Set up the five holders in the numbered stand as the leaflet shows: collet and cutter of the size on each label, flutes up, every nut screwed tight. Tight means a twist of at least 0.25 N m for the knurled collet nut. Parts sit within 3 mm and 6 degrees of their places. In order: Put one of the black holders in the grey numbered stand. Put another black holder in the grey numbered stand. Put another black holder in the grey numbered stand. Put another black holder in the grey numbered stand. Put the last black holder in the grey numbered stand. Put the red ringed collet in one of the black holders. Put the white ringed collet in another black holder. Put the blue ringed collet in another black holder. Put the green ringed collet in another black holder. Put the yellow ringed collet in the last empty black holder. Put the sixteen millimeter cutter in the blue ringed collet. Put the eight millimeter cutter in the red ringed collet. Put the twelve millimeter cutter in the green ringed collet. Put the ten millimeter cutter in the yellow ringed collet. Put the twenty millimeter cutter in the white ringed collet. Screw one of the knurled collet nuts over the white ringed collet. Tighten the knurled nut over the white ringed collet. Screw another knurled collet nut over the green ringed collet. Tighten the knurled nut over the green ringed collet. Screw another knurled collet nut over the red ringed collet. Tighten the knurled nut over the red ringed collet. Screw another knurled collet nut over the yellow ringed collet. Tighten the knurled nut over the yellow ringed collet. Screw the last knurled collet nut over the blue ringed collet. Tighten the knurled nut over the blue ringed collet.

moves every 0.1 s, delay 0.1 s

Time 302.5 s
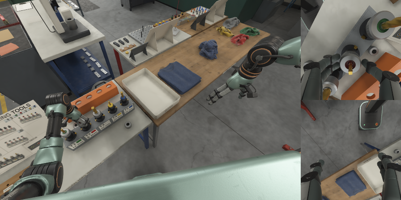C555 R584612332500600500401500484126t500425646i512574647m488574647e626517274 L394675331500600500401500516051t500535645i512467646m488467646e413619254

L500499498500443500500
L500500498500443500500
L500500498500443500500
L500499498500442500500
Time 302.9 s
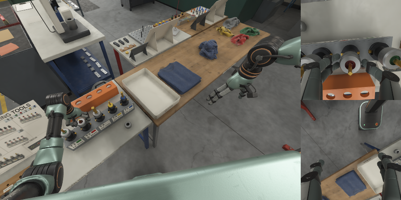C555 R584612332500600500401500484126t500425646i512574647m488574647e626517274 L394675331500600500421500439051t500535645i512467646m488467646e413619254

L501499498501442500500
L501499499501443500500
L501499499500442500500
L500499499500444500500
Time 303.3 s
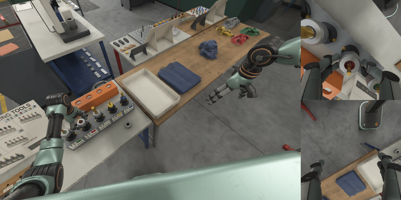C555 R584612332500600500401500484126t500425646i512574647m488574647e626517274 L395675331500600500493500400051t500535645i512467646m488466646e414620253

L500499499500443500500
L500499499500442500500
L500499500500442500500
L500500500501443500500
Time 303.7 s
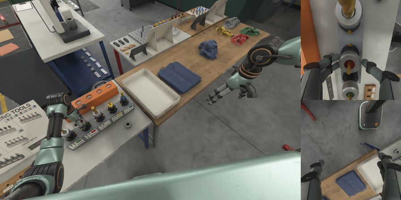C555 R584612332500600500401500484126t500425646i512574647m488574647e626517274 L395675331500600499568500427051t500535645i512467646m488466646e414619254

L500499500501442500500
L500499499500444500500
L500499499500444500500
L500500500500443500500
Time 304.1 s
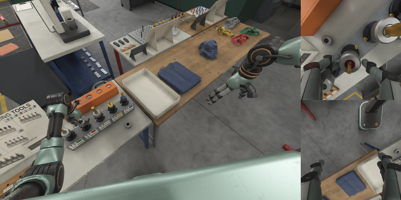C555 R584612332500600500401500484126t500425646i512574647m488574647e626517274 L395675331500600500600500499051t500535645i512467646m488466646e414619254

L499499500500443500500
L499499500500442500500
L499499499500443500500
L499499499500444500500t500496500i500504500m500504500
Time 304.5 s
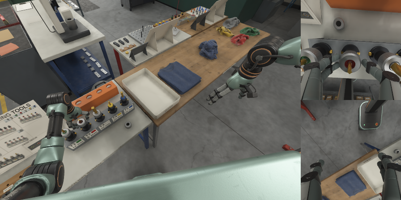C555 R584612332500600500401500484126t500425646i512574647m488574647e626517274 L395675332500600499569500573051t500535645i512467646m488466646e414619254

L499499499500449500500t500495500m500505500
L499499499500458500500t500495500i500505500
L499499499500476500500t500501500i500501500m500505500
L499499499500494500500t500499500m500500501
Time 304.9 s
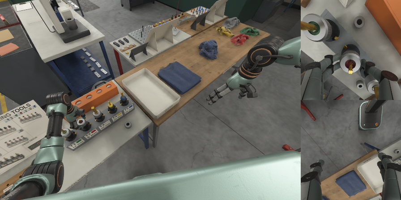C555 R584612332500600500401500484126t500425646i512574647m488574647e626517274 L395675332501600500504500600045t500532645i512469646m488470646e413619254

L500499499500514500500t500486497i500509498m500509498
L501499499501531500500t500473491i500519495m500519495
L501500499501545500500t500465484i500527491m500527490
L501499498500553500500t500468486i500526492m500526491
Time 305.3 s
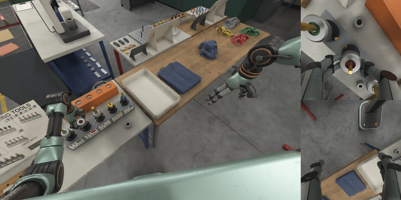C555 R584612332500600500401500484126t500425646i512574647m488574647e626517274 L395675332500600500517500598041t500529645i512471646m488471647e414619254

L501499498500557500500t500469487
L501499498500559500500t500470488m500525492
L501499498500558500500i500525493
L500499498500558500500t500471489i500524493
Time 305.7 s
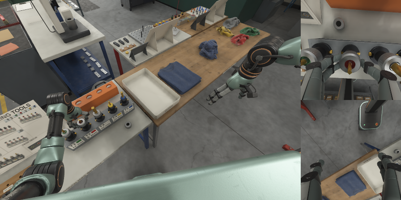C555 R584612332500600500401500484126t500425646i512574647m488574647e626517274 L395675332500600499582500557040t500528645i512471646m488471646e414619254

L500499498500558499500m500524492
L500499498500557499500
L500499498500556500500t500472489i500523493
L500499498500558500500m500523493
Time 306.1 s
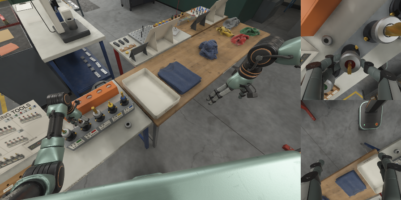C555 R584612332500600500401500484126t500425646i512574647m488574647e626517274 L395675331500600499598500479040t500528645i512471646m488471646e414619254

L500499498500559499500
L500499498500558499500t500473490
L500499498500558500500
L500499498500557500500
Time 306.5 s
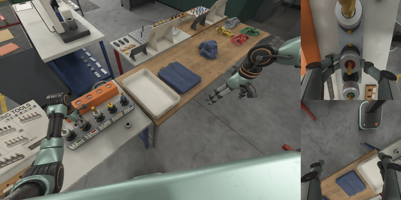C555 R584612332500600500401500484126t500425646i512574647m488574647e626517274 L395676331500600500550500414040t500528645i512471646m488471646e414619253

L500499498500558500500
L500499498499558500500
L500499499499557500500
L500499499499557500500
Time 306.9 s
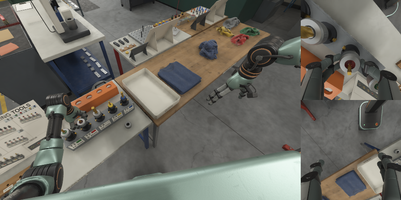C555 R584612332500600500401500484126t500425646i512574647m488574647e626517274 L395676331500600501471500404040t500528645i512471646m488471646e414620253

L500499499500557500500
L500499499500557500500
L500499499500557500500
L500499499499558500500
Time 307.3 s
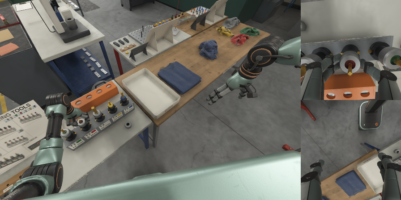C555 R584612332500600500401500484126t500425646i512574647m488574647e626517274 L394676331500600501410500456040t500529645i512471646m488471646e413619253

L500499499500558500500
L501499499500557500500
L501499499500558500500
L501499499500556501500t500479493i500517496m500518495
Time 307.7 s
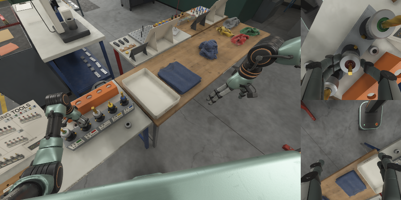C555 R584612332500600500401500484126t500425646i512574647m488574647e626517274 L394676332501600500411501546040t500529645i512471646m488471646e413619254

L501499499500551500500t500493498i500506499m500506499
L501499498500541500500t500501500i500499500m500499500
L500499499501524500500t500502500i500498500m500498500
Lt500502500i500496500m500496500
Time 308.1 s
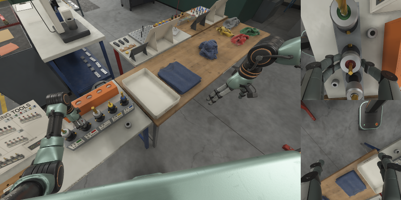C555 R584612332500600500401500484126t500425646i512574647m488574647e626517274 L395676332500600500458501591044t500531645i512470646m488471647e414619254

Lt500502500m500496500
L500499499500500500500
hold
L499499499500497500500t500501500
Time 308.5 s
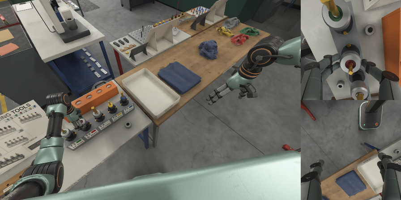C555 R584612332500600500401500484126t500425646i512574647m488574647e626517274 L395676332500600500461500592049t500533645i512467646m488467646e413619254

L499499498500484500500t500501500
L499499498500469500500t500501500
L499500498500456500500t500501500
L499499498500447500500
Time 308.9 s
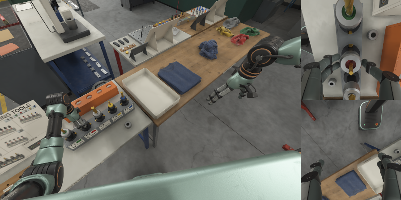C555 R584612332500600500401500484126t500425646i512574647m488574647e626517274 L394676332500600500436500576050t500534645i512467646m488466646e413619254

L499499498500444500500
L499499498500443500500
L500500498500443500500
L500499498500443500500
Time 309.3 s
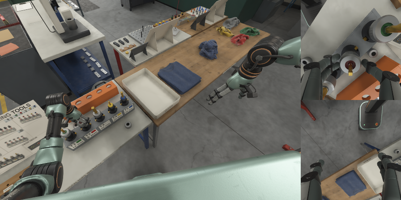C555 R584612332500600500401500484126t500425646i512574647m488574647e626517274 L394676331500600500400500496051t500535645i512467646m488466646e413619254

L500499498500443500500
L500499498500443500500
L500499498500443500500
L501499499500443500500
